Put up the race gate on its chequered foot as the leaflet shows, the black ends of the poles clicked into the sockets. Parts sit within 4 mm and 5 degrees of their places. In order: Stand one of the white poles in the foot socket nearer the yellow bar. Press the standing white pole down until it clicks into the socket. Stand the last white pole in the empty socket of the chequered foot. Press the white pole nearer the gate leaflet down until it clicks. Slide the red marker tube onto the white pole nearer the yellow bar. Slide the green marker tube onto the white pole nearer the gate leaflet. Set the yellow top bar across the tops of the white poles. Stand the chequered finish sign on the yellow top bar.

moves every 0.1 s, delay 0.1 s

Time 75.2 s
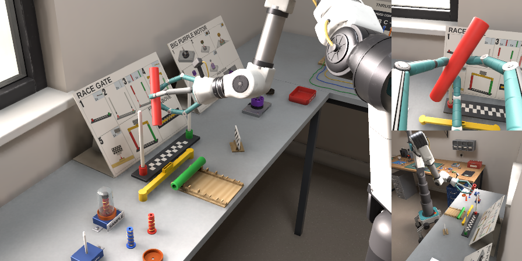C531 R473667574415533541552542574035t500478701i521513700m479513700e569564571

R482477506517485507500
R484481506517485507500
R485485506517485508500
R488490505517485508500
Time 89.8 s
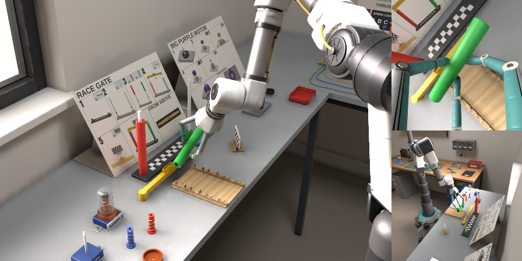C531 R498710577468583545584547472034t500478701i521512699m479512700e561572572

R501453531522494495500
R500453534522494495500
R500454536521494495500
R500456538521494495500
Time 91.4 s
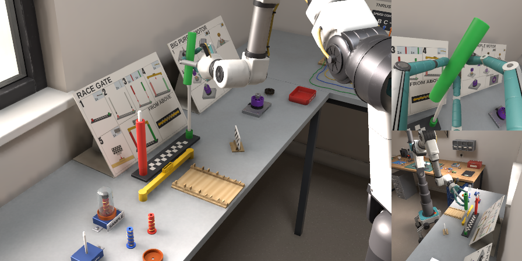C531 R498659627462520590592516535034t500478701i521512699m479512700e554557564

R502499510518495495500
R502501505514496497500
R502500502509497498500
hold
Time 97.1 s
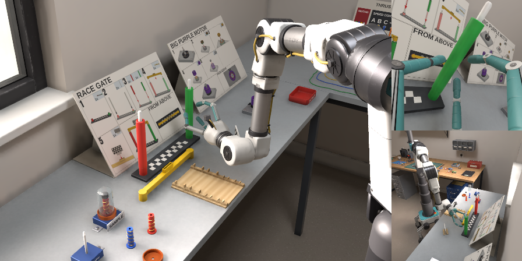C531 R502710626456504590590501544047t500470700i526515699m474515700e557620572

R505495481485508501500
R500495485482510501500
R497496486480510501500
R495496485480510501500
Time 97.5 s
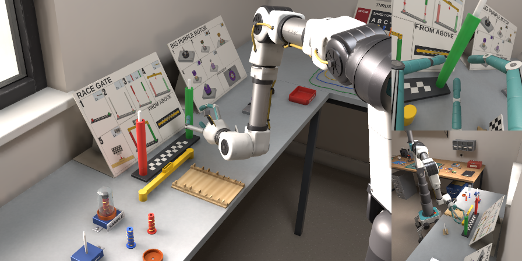C531 R504710619464519591593509535047t500470700i525515699m474515700e555612573

R494496484479510501500
R492497483479511500500
R491498482479511500500
R490498481479511500500
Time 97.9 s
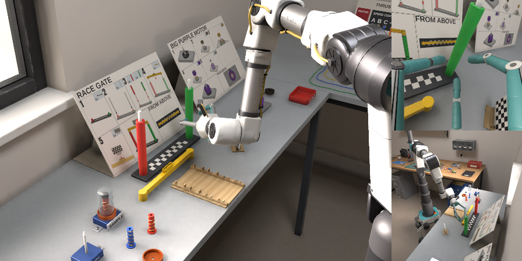C531 R502711614475541588597516520047t500470700i525515699m474515700e553600573

R490499480479510501500
R489499480479510501500
R489500479479510501500
R487499479479510501500
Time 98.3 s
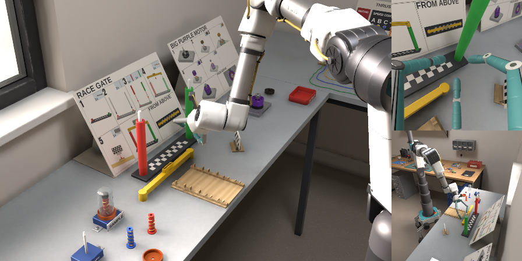C531 R499713607484561578598521504047t500470700i525515699m474515700e551591573

R487500479479510501500
R487500478479511501500
R487501479479511500500
R487502479479511500500e504496501
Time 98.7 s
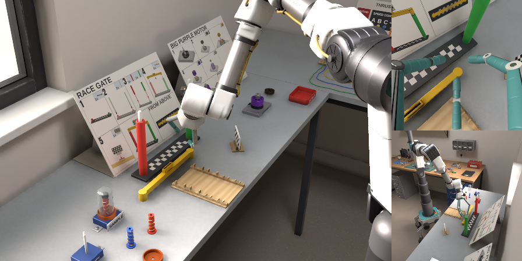C531 R495715599492578563597521487047t500470700i525515699m474515700e552584572

R487503479479510501500e505500502
R487502479479510501500e502501501
R488503480479510501500e501503501
R488503481479510501500
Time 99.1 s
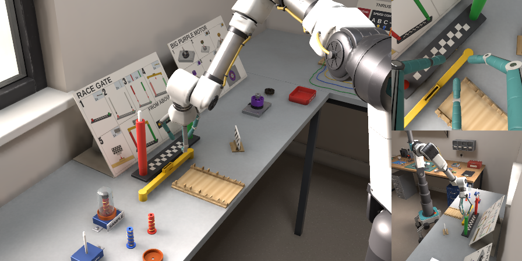C531 R490717591497591542594516471047t500470700i525515699m474515700e553582572

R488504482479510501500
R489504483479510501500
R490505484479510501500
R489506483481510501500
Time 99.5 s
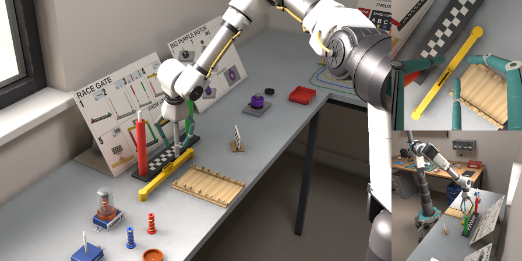C531 R486719584500598519590509457047t500470700i525515699m474515700e553583572

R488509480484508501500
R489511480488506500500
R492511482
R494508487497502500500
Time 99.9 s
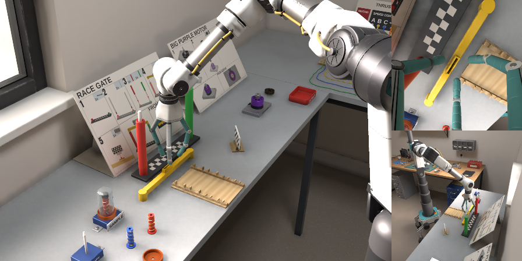C531 R482723577500600502585501448047t500470700i525515699m474515700e552588573

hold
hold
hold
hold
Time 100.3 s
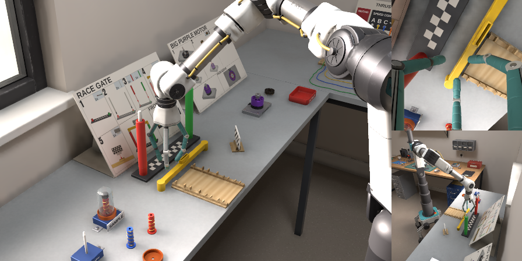C531 R480725575500600500585500447047t500470700i525515699m474515700e552592573

hold
hold
R502498500
hold
hold
R502499499
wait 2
R507498504t500503499i497498499m504498499
R512498510t500508498i491494498m510494497
R522498519500499500500t500502499i497498499m503498499
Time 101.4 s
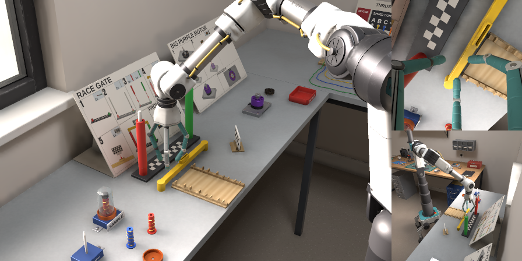C531 R481725575500600500585500447046t500471699i525515699m475515700e552591573

R529499525t500498501i503501501m497502501
R531500528
R529504526500499500500i503502501
R520509518m499500500
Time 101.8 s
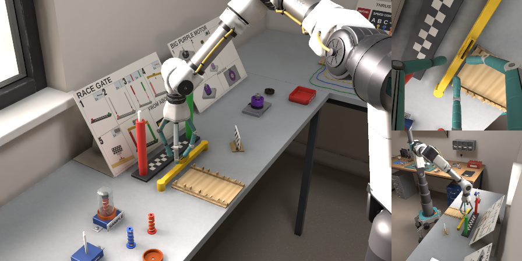C531 R489725583500600500585500447043t500472699i524513699m476514699e553585573

R512515510
R505518503
R502519500
R502516498
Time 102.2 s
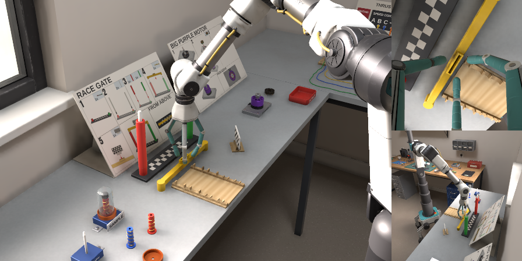C531 R494730588500600500585500448044t500472700i524514699m475514699e553586573

R502512499
hold
R501502499
hold
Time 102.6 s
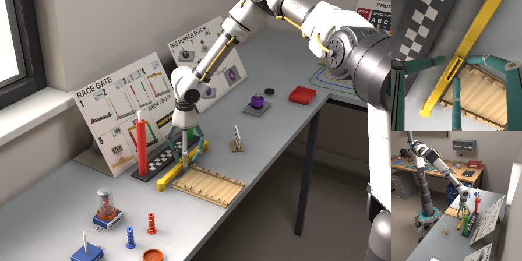C531 R494735587500600500585499448044t500472700i524514699m475514699e552590573

hold
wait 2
Rt500504501i495497501m505497501
Rt500503501
Rt500503501i495497500m505497500
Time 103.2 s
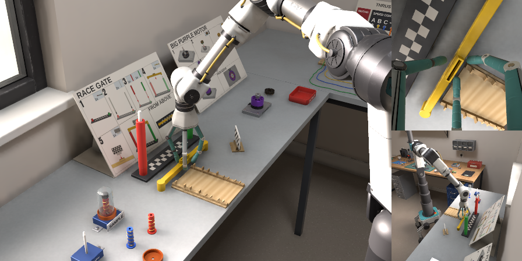C531 R494735587500600500585500448039t500474700i522513700m478513700e552591573

Rt500504501i495497499m506497499
hold
Rt500505500
Rt500506500
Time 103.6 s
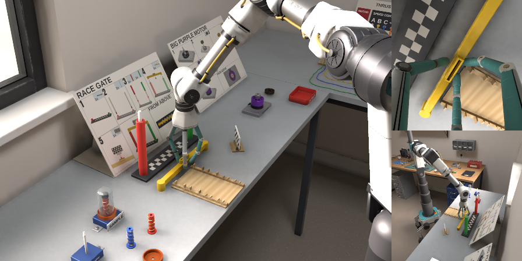C531 R494735587500600500585500448026t500479701i516509699m484509699e552591573

Rt500506499
Rt500507499i499499500
Rt500508498i498498500m500498500
Rt500508498i498496500m500496500
Rt500509498i497494500m501494500
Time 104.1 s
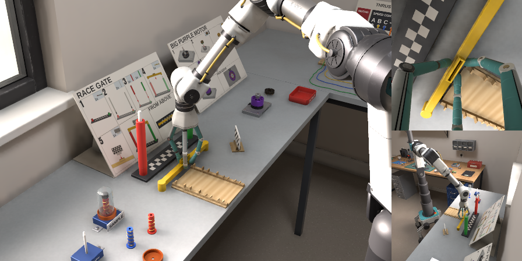C531 R494735587500600500585500448024t500483701i516511700m484511700e552591573

Rt500509497i497493499m501493499
Rt500510497i497492498m501492499
R501497499
R501493499
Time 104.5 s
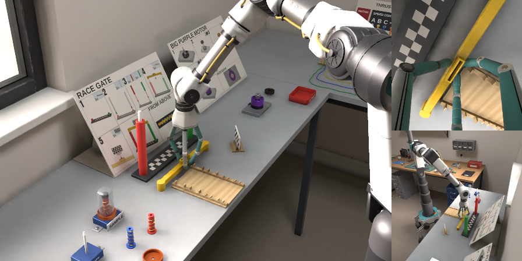C531 R494735587500600500585500448023t500483701i515510700m484509700e552591573

R502485498
R504474498
R506461496
R509449495
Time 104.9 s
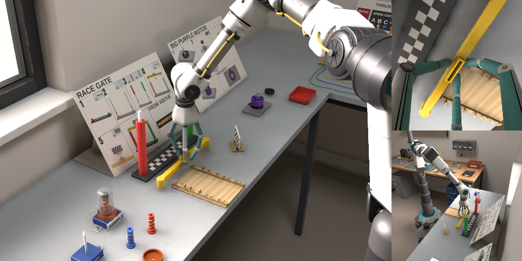C531 R494730587500600500585500448023t500483701i515510700m484509700e553587573

R510440495
R509434497
R506432499
R501432503
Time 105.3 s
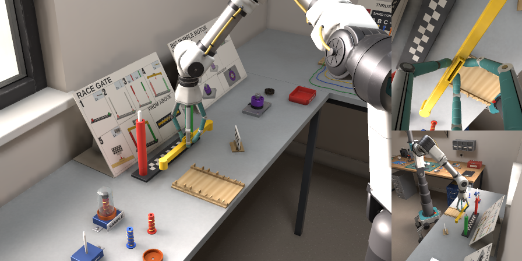C531 R497710586500600500585500448023t500483701i515510700m484509700e557571571

R495433508
R490435513
R483439518500501500500
R477443523500502500500e502501501
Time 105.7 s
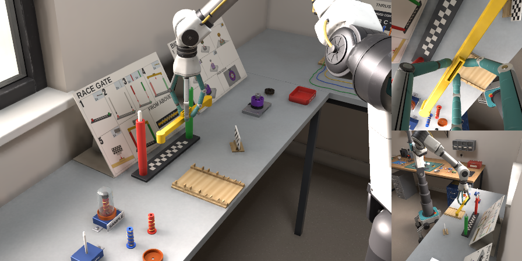C531 R494688589500600500585500448023t500483701i515510700m484509700e565558568

R471453527e492512503
R467463530500502500500e484522505
R469477527500502500500
R477488521
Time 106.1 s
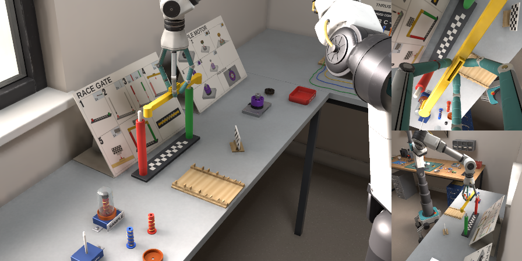C531 R485673599500600500584500446023t500483701i515510700m484509700e564559568

R487496512
R495498505500501501500
R499498501
hold
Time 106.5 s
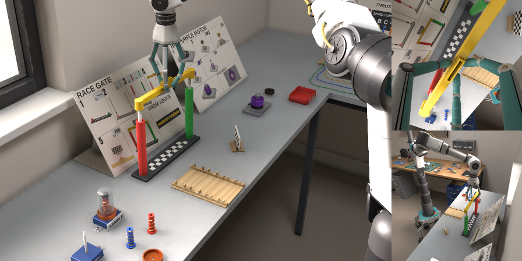C531 R480672604500600500584500445023t500483701i515510700m484509700e561565570

hold
R501498499501500500500
hold
hold
R502499499
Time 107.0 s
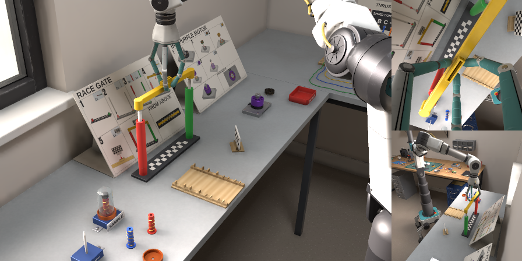C531 R479672604500600500583500445023t500483701i515510700m484509700e561565570

R502500499500499500500
R502502499500498500500
R501503499
R501504499500498501500
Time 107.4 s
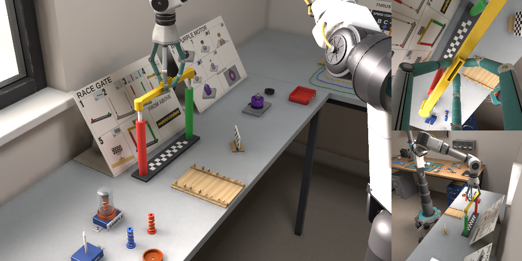C531 R479673604500600500584500446023t500483701i515510700m484509700e560565570

R501505499
R501505499
R502505499
R502505499
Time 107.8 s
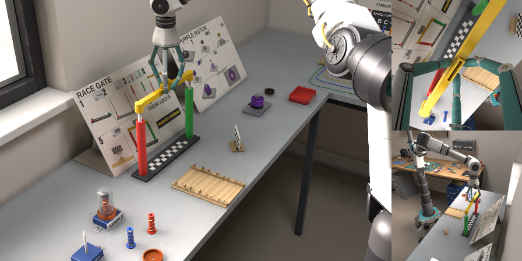C531 R479675604499600500585501447023t500483701i515510700m484509700e560566570

R502505499
R501505498
R501505499
R501505499
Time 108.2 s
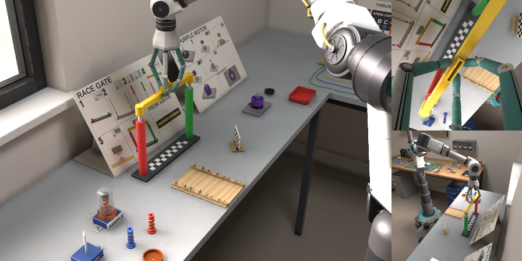C531 R479677604499600500585501447023t500483701i515510700m484509700e560567570

R502505499
R502504499
R502504499
R502503499
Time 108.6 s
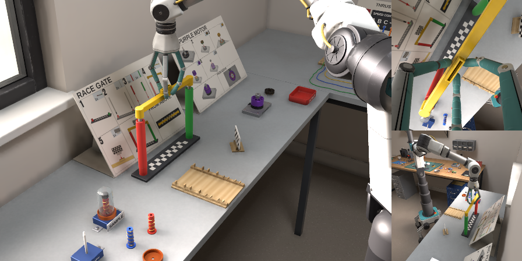C531 R479679604499600500585501447023t500483701i515510700m484509700e559568571

R502502499
hold
hold
Rt500504500i500499500m501500500
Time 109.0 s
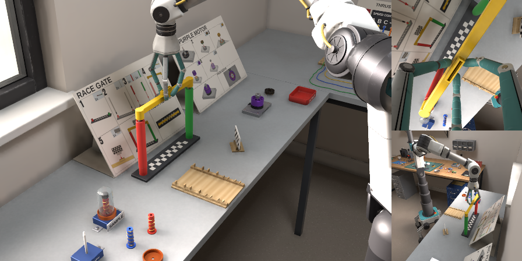C531 R479680604499600500585501447023t500483701i515510700m484509700e559569571

Rt500501500i500500501m500501500
Rt500499500i501500500m499500500
Rt500498499i502500500m498500500
Rt500498499i503501499m497500500
Rt500498500i503501500m497501500
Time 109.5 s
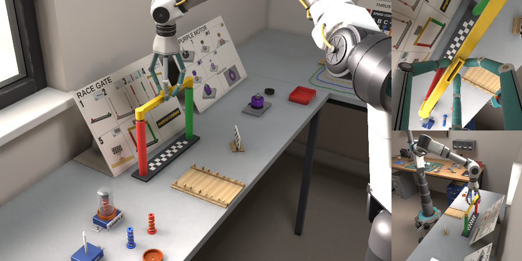C531 R479681604499600500585501447026t500481701i516511700m483510700e559569571

Rt500492500i507503500m493504500
R501498499t500491499i508503500m493504500
Rt500494498i505502499m496502499
Rt500499499
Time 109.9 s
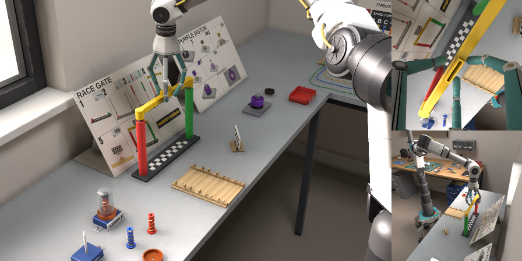C531 R479681604499600500585501447043t500472700i524514700m475514700e559569571

Rm501500500
Rt500501500m501500500
hold
R502498498
R502496498
R503492498
R503483498
R503472498
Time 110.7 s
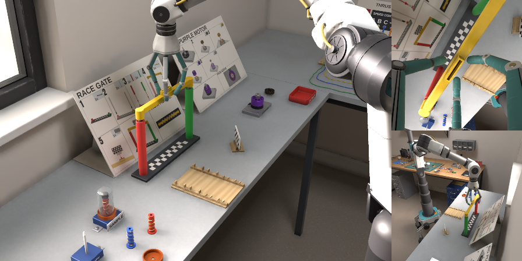C531 R479680604499600500585501447043t500472700i524514699m476514700e559569571

R504465498500503500500e503489497
R507465496500508500500
R511472496500514500500
R514481495500519500500
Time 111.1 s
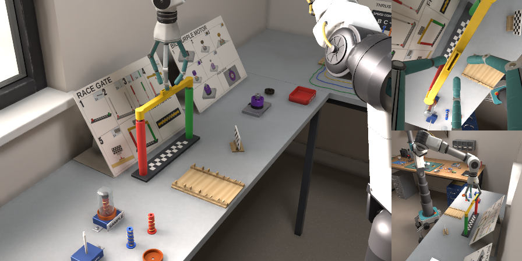C531 R481669603499600500582501443043t500472700i524514699m476514700e562563569

R517489496500522500500
R519495497500523500500
R521499498500524500500
R522502499499524500500e503490496
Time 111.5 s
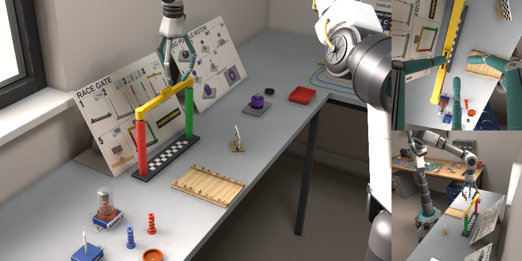C531 R486666602499600501565501424043t500472700i524514699m476514700e565556567

R523505501499524500500
R524508502500523500500
R525510503500523500500
R526512504500524500500
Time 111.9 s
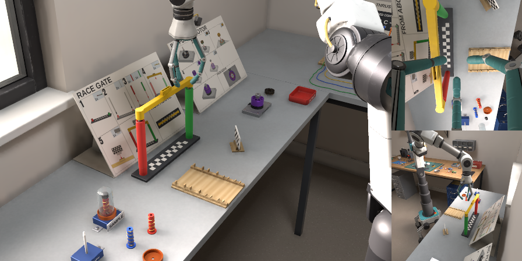C531 R493668603499600500542501409043t500472700i524514699m476514700e567551565

R527514505500524500500
R527517506500524500500
R527519507500523500500e495501500
R527520507500523499500
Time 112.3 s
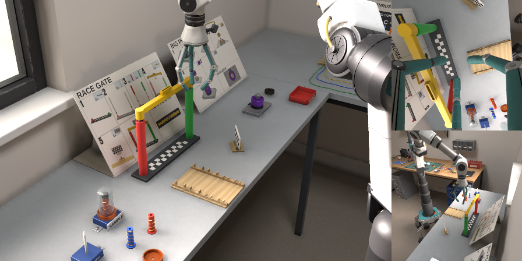C531 R502674604499600500515500401043t500472700i524514699m476514700e569549564

R528521508500523499500
R528522508500524500500
R528524509500524500500
R527524509500524500500
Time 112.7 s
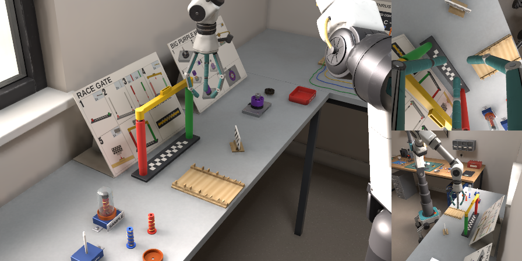C531 R511681607500600500488500401043t500472700i524514699m476514700e568548563

R526525509500523500500
R526525509500523500500e490514505
R526526509501524500500e489516506
R525526509501524500500e489518507
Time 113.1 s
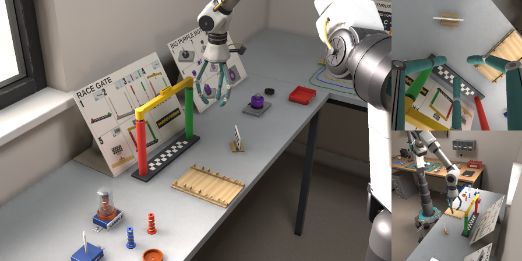C531 R519690611500600500461500408043t500472700i524514699m476514700e566550564

R524526509500524500500e491520508
R524525510500523500500e492521509
R522524509500523500500
R521524508500523500500
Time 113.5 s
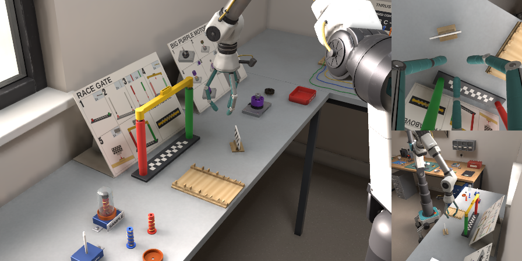C531 R526698614500600500440500420043t500472700i524514699m476514700e563554566

R520523508500524500500e498525511
R518522507500524500500e501525511
R517520507501524499500e502523510
R515519505500523499500e502524510
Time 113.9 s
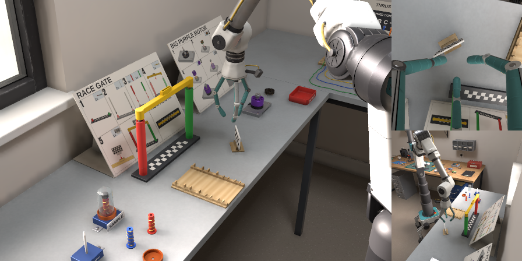C531 R534708617500600500418500442043t500472700i524514699m476514700e562559568

R512517504500523500500e501522509
R511516504500523500500e499522508
R509513503501523500500e501519507
R507512502501523500500e501518506
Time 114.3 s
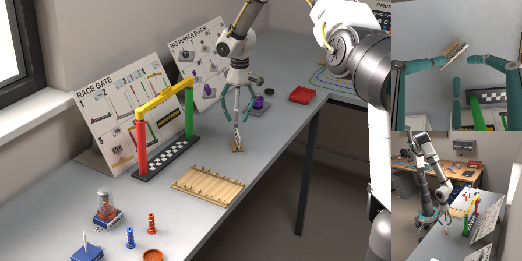C531 R538714619500600500406500467043t500472700i524514699m476514700e563564570

R505508501501520500500e500515505
R503505500500516500500e496514504
R501502499500510500500e497511503
hold
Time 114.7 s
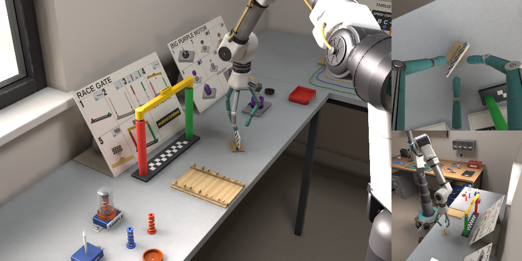C531 R539717620500600500401500488043t500472700i524514699m476514700e563567571

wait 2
R501499499
hold
Rt500503500i499499501m503499500
R500502499t500504500i497498501m503498500
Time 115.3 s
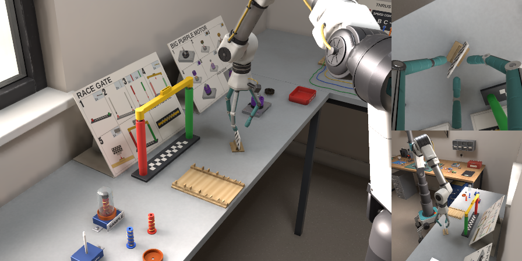C531 R539718620500600500400500491042t500472700i524514699m476514700e563568571

R499506499t500501500i500499500m501499500
R499513499500500501500t500509498i489494497m511494497
R499517499t500501500i498499500m501499500
R499519499
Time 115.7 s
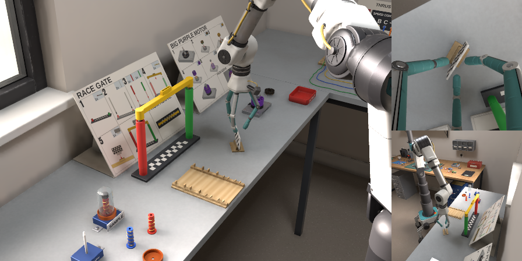C531 R539721620500600500400500491027t500480699i517510698m484509698e562570572

R500517498
R500512499
R500508499
hold
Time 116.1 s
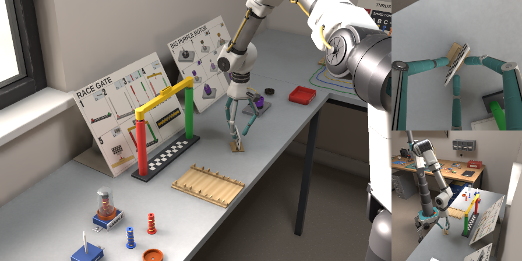C531 R539726620500600500400500491033t500477700i520512700m480511699e561575573

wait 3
R501499498
hold
R500499497
hold
hold
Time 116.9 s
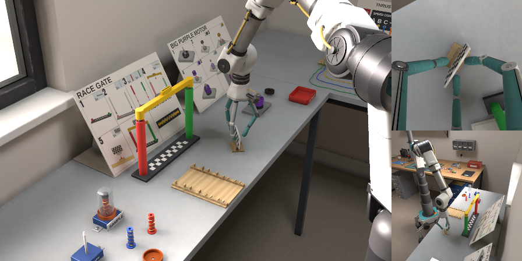C531 R539727620500600500400500491033t500477700i520512700m480511699e561576573

hold
Rt500514500i489494500m510494500
Rt500513501i488493500m512493500
Rt500513500
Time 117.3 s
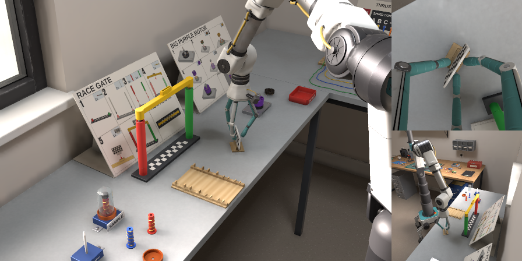C531 R538727620500600500400500491020t500485700i514508700m485508700e561576573

hold
Rt500505499i498499500m502499500
Rt500507498i497498499m503498500
Rt500508497i496496498m505496499
